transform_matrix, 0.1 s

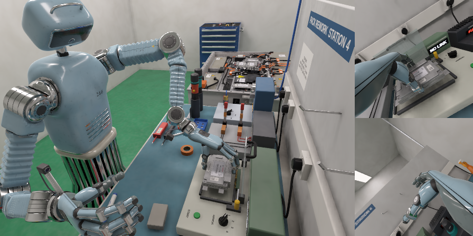R 452 -364 342, 66 74 14, 68 -67 31, 108, tips 16 23 126, 25 155 127, 7 155 127, -11 156 122, -28 156 103. L 587 -6 104, 6 -17 -98, -100 7 -7, 90, tips 22 -48 130, 26 -155 126, 7 -154 127, -11 -152 122, -28 -156 103. Camera 668 -607 681, -30 81 -51, 95 31 -7
right matrix: -0.321 0.679 0.661 0.452 0.107 -0.667 0.737 -0.364 0.941 0.307 0.142 0.342; gripper: 0.108; thumb: 0.016 0.023 0.126; index: 0.025 0.155 0.127; middle: 0.007 0.155 0.127; ring: -0.011 0.156 0.122; little: -0.028 0.156 0.103
left matrix: -0.080 -0.995 0.057 0.587 -0.982 0.069 -0.174 -0.006 0.169 -0.069 -0.983 0.104; gripper: 0.090; thumb: 0.022 -0.048 0.130; index: 0.026 -0.155 0.126; middle: 0.007 -0.154 0.127; ring: -0.011 -0.152 0.122; little: -0.028 -0.156 0.103

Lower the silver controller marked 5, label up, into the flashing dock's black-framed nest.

right matrix: -0.322 0.679 0.660 0.452 0.107 -0.667 0.737 -0.364 0.941 0.308 0.142 0.342
left matrix: -0.087 -0.995 0.047 0.590 -0.981 0.077 -0.178 -0.004 0.173 -0.062 -0.983 0.097; gripper: 0.075; thumb: 0.022 -0.067 0.129; index: 0.025 -0.147 0.129; middle: 0.006 -0.149 0.128; ring: -0.011 -0.151 0.123
